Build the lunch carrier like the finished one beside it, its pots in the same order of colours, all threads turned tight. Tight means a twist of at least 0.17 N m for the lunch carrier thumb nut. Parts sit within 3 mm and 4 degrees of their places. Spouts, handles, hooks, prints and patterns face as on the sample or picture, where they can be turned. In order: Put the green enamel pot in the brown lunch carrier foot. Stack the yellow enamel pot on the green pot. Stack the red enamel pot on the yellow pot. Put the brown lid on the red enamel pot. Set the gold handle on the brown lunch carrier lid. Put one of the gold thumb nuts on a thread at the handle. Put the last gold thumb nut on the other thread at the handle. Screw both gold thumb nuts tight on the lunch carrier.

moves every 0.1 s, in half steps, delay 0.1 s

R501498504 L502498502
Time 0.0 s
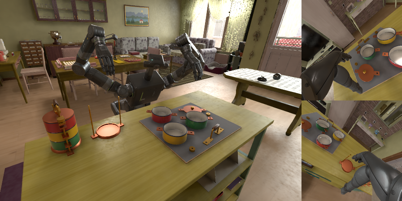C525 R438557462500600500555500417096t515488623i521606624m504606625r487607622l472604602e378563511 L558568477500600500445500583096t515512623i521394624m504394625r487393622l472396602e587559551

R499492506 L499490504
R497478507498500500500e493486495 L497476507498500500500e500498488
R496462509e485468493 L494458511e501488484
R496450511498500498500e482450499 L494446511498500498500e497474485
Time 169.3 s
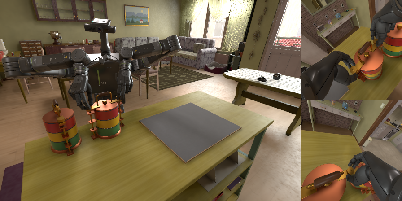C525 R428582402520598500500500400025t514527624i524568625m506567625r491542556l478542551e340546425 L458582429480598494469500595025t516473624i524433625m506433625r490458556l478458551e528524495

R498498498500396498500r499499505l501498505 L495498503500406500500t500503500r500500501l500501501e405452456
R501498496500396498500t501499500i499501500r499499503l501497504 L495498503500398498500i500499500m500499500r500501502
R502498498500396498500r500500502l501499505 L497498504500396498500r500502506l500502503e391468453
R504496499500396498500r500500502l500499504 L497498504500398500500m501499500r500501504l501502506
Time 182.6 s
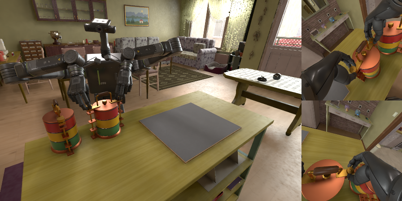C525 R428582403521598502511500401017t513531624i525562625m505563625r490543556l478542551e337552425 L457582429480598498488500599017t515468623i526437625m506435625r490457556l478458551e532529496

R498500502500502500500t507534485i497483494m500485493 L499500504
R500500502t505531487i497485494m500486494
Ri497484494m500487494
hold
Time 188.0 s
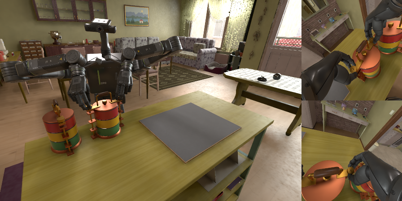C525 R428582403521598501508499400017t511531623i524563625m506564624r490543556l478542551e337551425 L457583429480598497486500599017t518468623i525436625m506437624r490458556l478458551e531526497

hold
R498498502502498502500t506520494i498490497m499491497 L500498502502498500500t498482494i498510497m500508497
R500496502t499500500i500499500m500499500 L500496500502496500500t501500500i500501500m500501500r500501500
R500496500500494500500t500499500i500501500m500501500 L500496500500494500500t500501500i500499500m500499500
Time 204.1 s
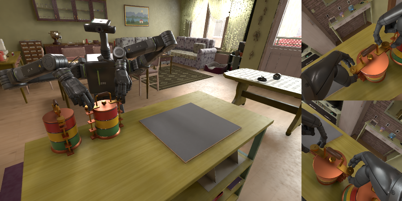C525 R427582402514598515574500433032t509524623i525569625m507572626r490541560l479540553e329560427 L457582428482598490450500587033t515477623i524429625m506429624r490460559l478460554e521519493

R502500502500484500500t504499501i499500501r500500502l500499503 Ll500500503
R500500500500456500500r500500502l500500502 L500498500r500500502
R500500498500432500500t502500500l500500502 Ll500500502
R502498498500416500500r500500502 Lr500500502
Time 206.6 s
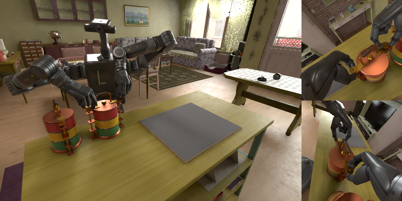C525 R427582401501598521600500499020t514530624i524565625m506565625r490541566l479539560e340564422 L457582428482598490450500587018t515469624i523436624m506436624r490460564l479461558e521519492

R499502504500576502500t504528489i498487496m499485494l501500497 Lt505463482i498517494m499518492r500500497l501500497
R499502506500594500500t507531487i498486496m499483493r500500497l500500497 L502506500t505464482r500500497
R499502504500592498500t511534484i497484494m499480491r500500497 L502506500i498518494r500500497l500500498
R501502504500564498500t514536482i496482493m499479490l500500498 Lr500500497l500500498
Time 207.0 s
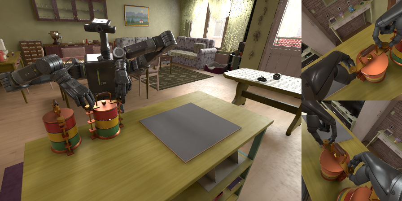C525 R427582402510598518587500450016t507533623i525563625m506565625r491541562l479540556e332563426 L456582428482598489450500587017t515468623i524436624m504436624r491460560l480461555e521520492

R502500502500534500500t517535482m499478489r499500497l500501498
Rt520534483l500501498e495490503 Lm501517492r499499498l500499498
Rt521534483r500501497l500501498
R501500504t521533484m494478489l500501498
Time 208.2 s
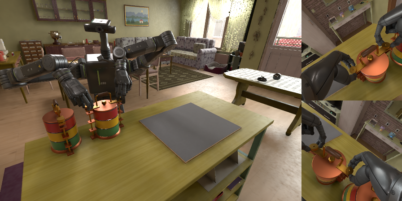C525 R427582401514598516574500432020t505531622i524565625m508565625r490541558l478541552e329560427 L457582428482598490450500587022t515471624i524434625m505434625r490460558l478460552e521520492

Rt504491501i500508500m500506500r500500502l501500502 Lt500507500i500495500m500494500r500500502l501500502
Rt507492502i500507501m498505501r500499504l500500503 L500498502t500506500m501494500r500499505l501501504
Rt507495501i499503500l500499503 Li499498500m502496500l500501503
Rt505497501i499501500m498503500l500500502 Lt500503500i499498500m501498500r500501503
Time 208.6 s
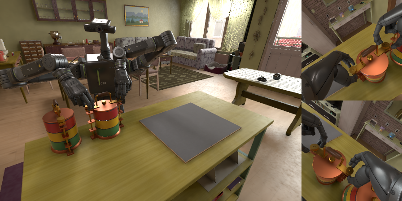C525 R427582402514598515574500432034t510523624i524573625m508571625r491540560l478540555e329559427 L457582428482598490450500587033t515477624i524429625m505428625r490460561l479461555e521519492

R500488502t503497501r500500502l500500502 L502488502t500503500i500498500r500501503l500500502
R500476502 L502476502m500500501r500500502l501501502
R502454502t501499500r500500502l500500502 L502456502r500500502l501500502
R500440502r500500503l501499503 L501440504r500500502l501500502e496478522
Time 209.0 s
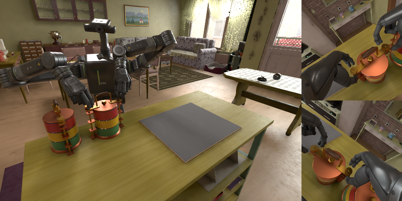C525 R427579401514598515574500432038t514520625i523573625m507574625r490540563l478540557e329559427 L457579428482598490450500587038t515479624i524427625m506427625r490460564l479462558e521519493

R489434502 L506434513
R478440500 L512440525l500500501
R456454496 L523454543
R440464493 L530466556
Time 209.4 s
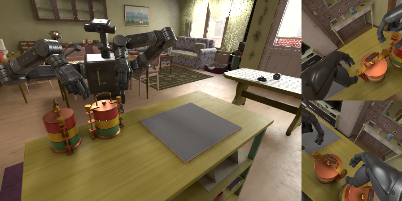C525 R423567401514598515574500432038t515520624i523573625m507574625r491540565l479539560e330554427 L458567431482598490450500587038t515480624i524427625m506427626r490460566l479461559e522515499

R432472493 L535474562
R438476495e463498524 L532476559
R452482495 L524482545
R470488496 L515488529
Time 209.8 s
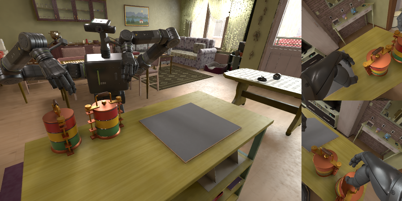C525 R410561399514598515574500432038t515520624i523573625m507574625r491540566l479539560e323554432 L465561443482598489450500587038t515480624i524427625m506427626r490460566l479461559e529515509

R486496497 L508496514
hold
hold
hold
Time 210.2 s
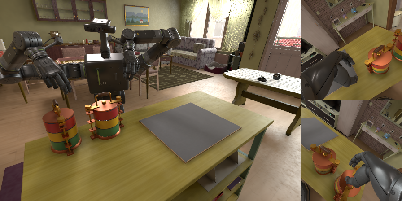C525 R407561398514598516574500432038t515520624i523573625m507574625r491540566l479539560e321554433 L466561445482598490450500587038t515480624i524427625m506427626r490460566l479461559e531516512

R501496504
hold
L502498502
hold
R502496502
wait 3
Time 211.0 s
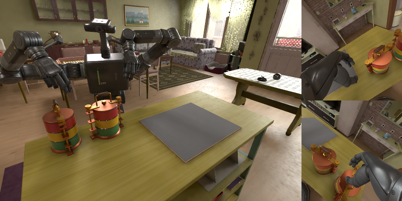C525 R407561399514598516574500432038t515520624i523573625m507574625r491540566l479539560e321554433 L466561445482598490450500587038t515480624i524427625m506427626r490460566l479461559e531516512

hold
hold
hold
hold
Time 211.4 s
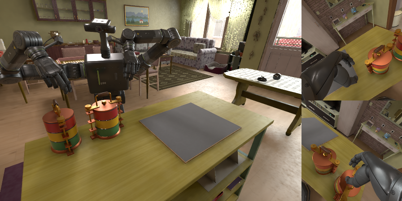C525 R407561399514598515574500432038t515520624i523573625m507574625r491540566l479539560e321554433 L466561445482598490450500587038t515480624i524427625m506427626r490460566l479461559e531516512

hold
hold
hold
hold
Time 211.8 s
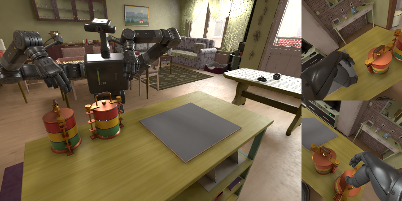C525 R407561399514598515574500432038t515520624i523573625m507574625r491540566l479539560e321554433 L466561445482598490450500587038t515480624i524427625m506427626r490460566l479461559e531516512

done
